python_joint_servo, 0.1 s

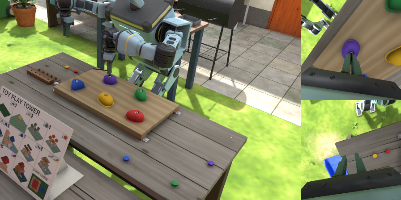R joints 125 75 -74 129 103 -104 56, 381 -337 955, 0 0 -100, -1 100 0, 25. L joints 126 35 -87 117 96 -93 28, 433 117 904, 0 0 -100, 82 57 0, 5. Torso joints 335. Base. Camera 1433 1190 1684, -66 -52 -54, -66 75 9
right.servo_j([2.177, 1.304, -1.287, 2.250, 1.792, -1.818, 0.970])
right.gripper.move(0.025)
left.servo_j([2.201, 0.608, -1.510, 2.050, 1.667, -1.630, 0.488])
left.gripper.move(0.005)
torso.move(0.335)
base.move(0.000, 0.000, 0.000)

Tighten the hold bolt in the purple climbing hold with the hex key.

right.servo_j([2.178, 1.303, -1.286, 2.250, 1.793, -1.819, 0.971])
left.servo_j([2.190, 0.609, -1.499, 2.052, 1.662, -1.638, 0.280])
left.gripper.move(0.000)
